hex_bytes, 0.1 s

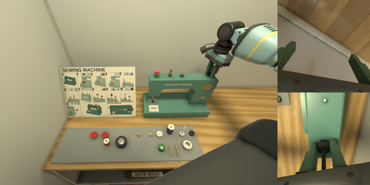R 375 362 531, 0 100 0, -26 0 97, 25. L -319 1018 -242, -12 99 -2, 37 3 -93, 110. Base. Head -22 43. Camera 1390, 0 68 73, 100 0 0

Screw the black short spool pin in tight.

7FF7FF8007EA818AA1D9C800800800800800800000800800800800800
